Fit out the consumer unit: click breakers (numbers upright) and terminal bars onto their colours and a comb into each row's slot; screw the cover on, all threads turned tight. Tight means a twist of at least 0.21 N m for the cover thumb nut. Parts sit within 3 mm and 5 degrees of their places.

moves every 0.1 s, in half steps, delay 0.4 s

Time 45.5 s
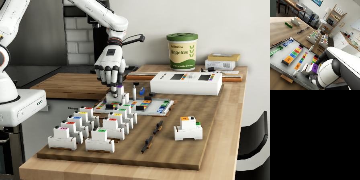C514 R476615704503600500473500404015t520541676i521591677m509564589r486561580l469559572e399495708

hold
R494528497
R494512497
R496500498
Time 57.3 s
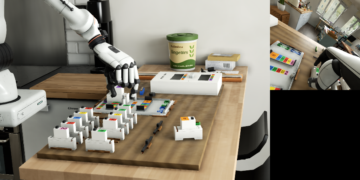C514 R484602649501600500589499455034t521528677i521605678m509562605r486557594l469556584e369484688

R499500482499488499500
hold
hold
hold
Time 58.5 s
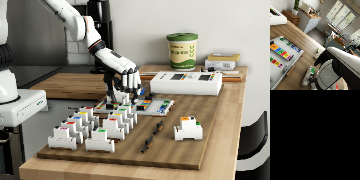C514 R485606640500600500597500475034t521528677i521605678m509562605r486557594l469556584e375485683

hold
Rt500506500i500495500
hold
Rt500506500i500495500
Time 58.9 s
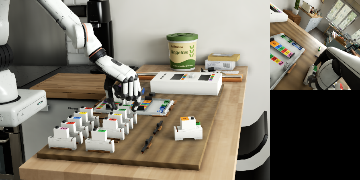C514 R485612639500600500597500475034t521528677i521605678m509562605r486557594l469556584e378486681

Rt500504500i500495500
Rt500504500i500495500
Rt500499500i500499500
Rt501507498i501493498m500500499r500500499l501500499
Rt501515496i502485496m500500496r500500496l501500496
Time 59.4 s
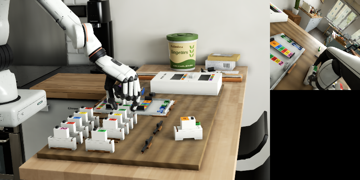C514 R485611639500600500597500475025t522535677i522600678m509562605r486557594l469556584e378486681

Rt502522494i503478494m500499495
Rm500500495r500500496l501501496
Rt501521495m500500495r500500496l501501496
Rm500500496r500500496
Rm500500496r499501496l500501497
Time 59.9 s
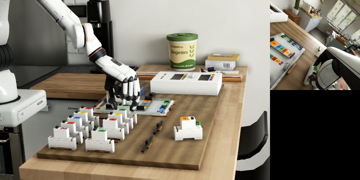C514 R485612639500600500597500475022t522536676i522597678m509562603r486557591l470556582e378486681

Rm500500496r499501496l500501497
hold
Rt502521495m500500496r500501496l500501497
hold
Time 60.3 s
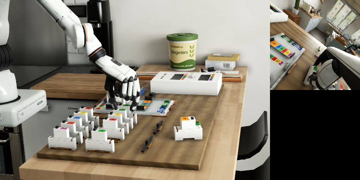C514 R485612639500600500597500475021t521537676i522597678m509561597r487557587l470557578e378486681

R499496501m500501497r500502498l500501498
R500496503
Rm500502498r499502499
hold
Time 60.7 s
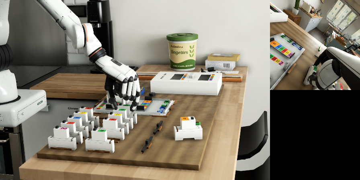C514 R485612639500600500597500475021t521537676i522597678m509562593r486557583l470558575e378486681

Rr499502499l500500499
hold
R497486500
R497470500
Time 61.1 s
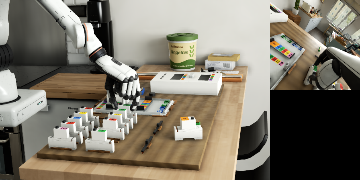C514 R485611640500600500597500475022t521537676i522597678m509563589r486560580l469559573e378486681

R499448499
R498434504
R493426531
R487430566
R481450595
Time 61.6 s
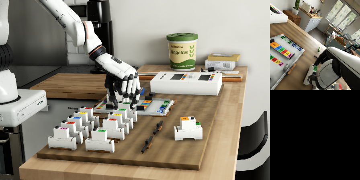C514 R485608640500600500597500475022t521537676i522597678m509564589r485561580l468559572e377486682

R479472611
R478486618t503520495
R478488618
R479490617
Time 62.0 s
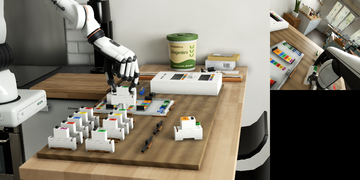C514 R484594647501600500597499475022t521537676i522597678m509564589r485561580l468559572e366483688

R479496617
R480522605504498502500
R482552587
R489564556
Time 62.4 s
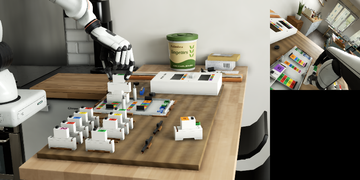C514 R480589671501600499597499474022t522537676i522597678m509564589r485561580l468559572e354483693

R495560527
R497536506
R497514500
hold
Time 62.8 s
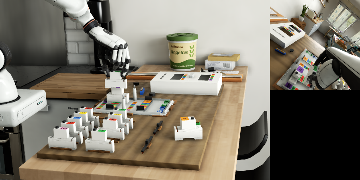C514 R476594694501600499597499475022t522537676i522597678m509564589r485561580l468559572e351483692

hold
hold
hold
hold
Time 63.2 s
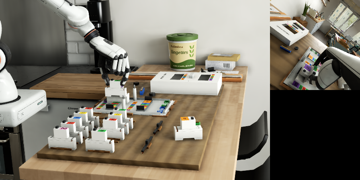C514 R475602697500600500597500475022t522537676i522597678m509564589r485561580l468559572e355483692

R500500497
hold
hold
hold
R499510501499500501500
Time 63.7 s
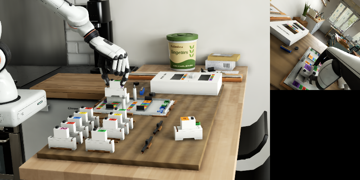C514 R475602697500600501597500475022t522537676i522597678m509564589r485561580l468559572e355483692

R498526504499502501500
R498534504
R497534503
R497530500
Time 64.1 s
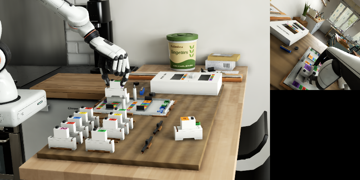C514 R475603697500600501597500475022t522537676i522597678m509564589r485561580l468559572e356483692

R499528501500500500500
R496532501
R496540501
R494536500
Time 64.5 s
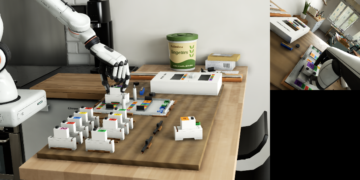C514 R476610697500600500597500474022t521537676i522597677m509564589r485561580l468559572e362483692

Rt503521495
hold
hold
R494510497
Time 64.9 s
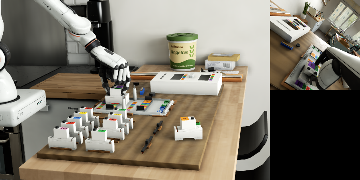C514 R476612698500600500597500474023t520536676i522596677m509564589r485561580l468559572e364483693

R494490497
R496488498
hold
hold
hold
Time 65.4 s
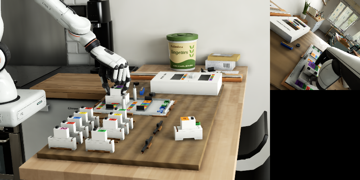C514 R476612698500600500597500474022t520537676i522597677m509564589r485561580l468559572e363483693

Rt501516497i501484497
Rt500505499i500495499
Rt500499500i500501500
Ri501501500
Rt500499500i500502500
Ri500501500
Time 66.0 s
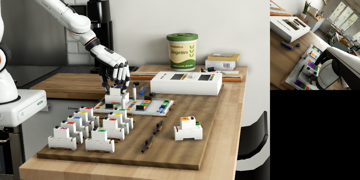C514 R475611698499600500597501474023t521536676i522597678m509564589r485561580l468559572e362483693

R499496499t500499500i500502500
R497472497t501494500i500504500m500499505r500499502l500499502
R495448486t501495500m500498510r500500505l501497508
R482452451m500497511r500498505l501498505
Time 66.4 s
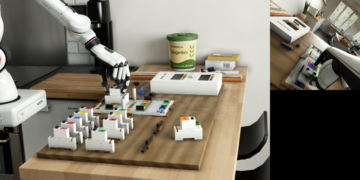C514 R475610698499600500597501474026t521534676i522599678m509564589r485561580l468559572e362483692

R468472418i499502500m500499510r500497509l502497505
R462490402t500499500m500500506l502498504
R465498402m500501504r500499507l501498504
R465502405r500500503
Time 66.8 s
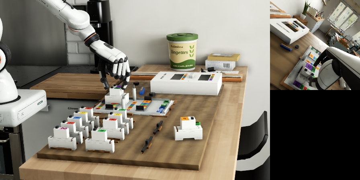C514 R475605696499600500597501474032t521530676i522603678m509562594r485560582l468558575e357483692

R466504409r500500503l500500502
R466502412l501501502
R466502412497500500500
R467504411m500500501
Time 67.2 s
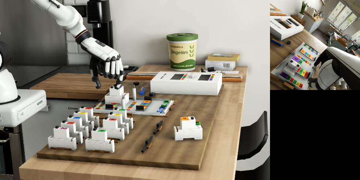C514 R468601678500600501597501474033t521529676i521605678m509561604r486557591l470555581e348483693

R466506406499500501500l500500501
R462506402
R467502416
R475502437
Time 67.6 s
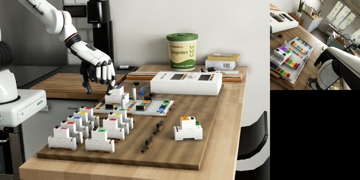C514 R460601656500600501597500474034t521528676i521605678m509562605r486557594l470555584e348484697

R486502464
hold
hold
hold
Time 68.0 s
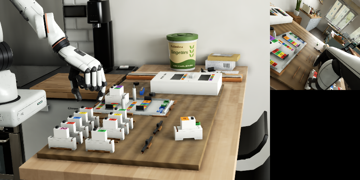C514 R453602639501600501597500474034t521528676i521605678m509561605r486557594l469555585e352483696

hold
hold
hold
hold
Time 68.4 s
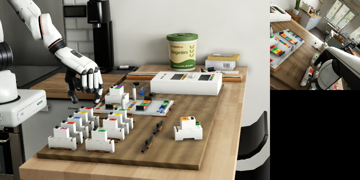C514 R452602634500600501597500474034t521528676i521605678m509561605r486557594l469555585e353483695

R501500501
hold
hold
R496518501
R494538503500498497500
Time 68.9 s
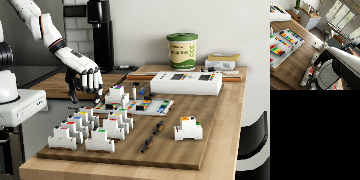C514 R452602634500600500597500475034t521528676i521605678m509561605r486557594l469555585e353483695

R497544503
R499536501500500500500
R499520501
hold
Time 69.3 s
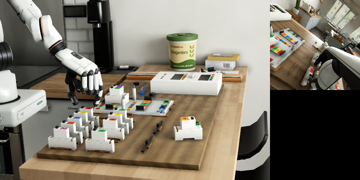C514 R452605635500600500597500475034t521528676i521605678m509561605r486557594l469555585e354483695

hold
Rt500502500i500497500
Rt500504500i500495500
Rt500504500
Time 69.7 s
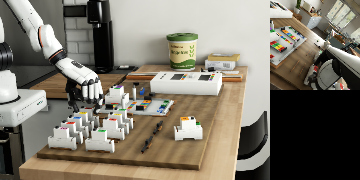C514 R452612635500600500597500475034t521528676i521605678m509561605r486557594l469555585e358483691

Rt500504500i500495500
Rt500503500i500495500
Rt500503500i500495500
Rt500503500i500501500
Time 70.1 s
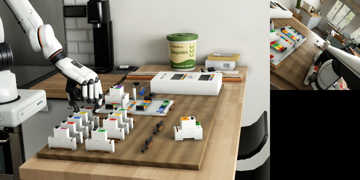C514 R451611635500600500597500475029t522532676i521601678m509561605r486557594l469555585e358483691

Rt500504500
Rt500506499i501491498m499500499r500500498l501501499
Rt501514497i502482496m500500495r500500496l501501496
Rt501520495i503475494r500500496
Rt502521494i503478494m500500495r500500496l501501496
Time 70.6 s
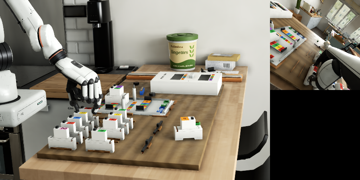C514 R452611635501600500597500475025t522534677i521599678m509561605r486557594l469555585e358483691

Rt502522494i503478494m500500495r500500496l501501496
Rr500500496
Rm500500496r500501496l500501497
R499496499m500500496r500501496l500501497
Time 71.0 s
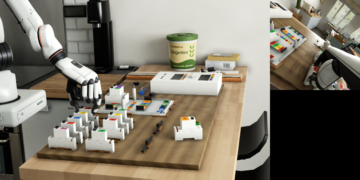C514 R452611635500600500597500475022t522536676i522596678m509562600r486557590l470556581e358483691

R500484500
R501470501m500500496r500501496l500501497
R504458513
R510452532m500501497r500501497l500501498
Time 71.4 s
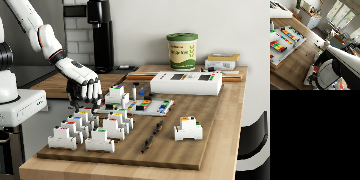C514 R451611635500600500597500475022t522536676i522596678m509562596r486558585l470558577e358483691

R525466566m500502498r499502498
R537488594
R538498601
R534498591
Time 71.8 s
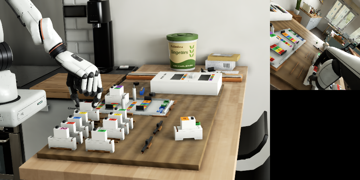C514 R453603638501600500597499475022t522536676i522596678m509562591r486559581l469559573e352483696

R533498586
R533500586
R532500585
R533500586
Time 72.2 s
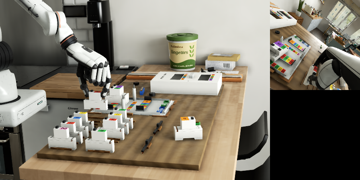C514 R460602658500600499597500475023t522536676i522596678m509564589r486560580l469559573e347484696

R534498591
R532500585
R524504570
R518506549
